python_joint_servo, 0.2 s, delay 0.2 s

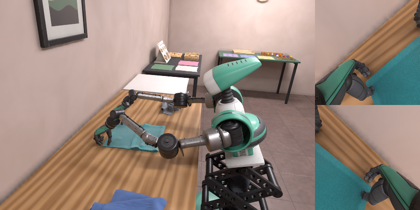R joints 93 13 -56 48 47 -69 20, 771 -105 816, -4 0 -100, 99 15 -4, 32, tips 15 24 124, 24 70 125, 6 70 125, -10 41 66, -21 39 59. L joints 90 20 -56 57 45 -73 27, 757 149 816, -6 1 -100, -100 3 6, 32, tips 15 -23 124, 23 -70 125, 7 -70 125, -10 -40 66, -21 -39 60. Torso joints 120. Base. Camera 246 1204 1540, 18 -90 -39, -98 -21 3
right.servo_j([1.620, 0.227, -0.981, 0.842, 0.826, -1.205, 0.354])
right.gripper.move(0.032)
right.move_thumb(0.015, 0.024, 0.124)
right.move_index(0.024, 0.070, 0.125)
right.move_middle(0.006, 0.070, 0.125)
right.move_ring(-0.010, 0.041, 0.066)
right.move_little(-0.021, 0.039, 0.059)
left.servo_j([1.577, 0.352, -0.975, 1.001, 0.789, -1.282, 0.479])
left.gripper.move(0.032)
left.move_thumb(0.015, -0.023, 0.124)
left.move_index(0.023, -0.070, 0.125)
left.move_middle(0.007, -0.070, 0.125)
left.move_ring(-0.010, -0.040, 0.066)
left.move_little(-0.021, -0.039, 0.060)
torso.move(0.120)
base.move(0.000, 0.000, 0.000)

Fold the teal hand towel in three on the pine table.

right.servo_j([1.616, 0.223, -0.982, 0.832, 0.824, -1.196, 0.351])
right.move_index(0.023, 0.070, 0.126)
right.move_middle(0.006, 0.069, 0.126)
right.move_ring(-0.010, 0.041, 0.065)
left.servo_j([1.574, 0.348, -0.977, 0.993, 0.789, -1.279, 0.477])
left.move_thumb(0.015, -0.024, 0.125)
left.move_index(0.023, -0.071, 0.126)
